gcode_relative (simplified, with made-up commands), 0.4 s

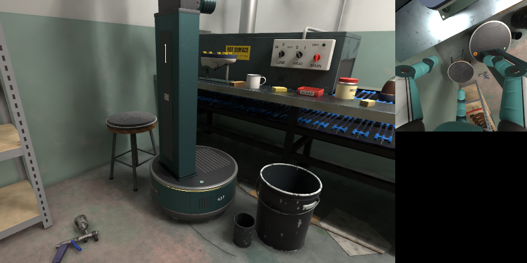R 164 340 1015, 0 0 -100, -67 -75 0, 99, tips 0 -58 152, 50 29 152, -50 29 153. Base. Camera -685 -994 910, 54 76 -35, 82 -57 3

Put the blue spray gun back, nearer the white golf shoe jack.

G91 G1 X-0.2 Y0.1 Z-0.3 A0.0 B0.0 C0.0 S99.4
M100 (base) -37.0 -4.5 14.3
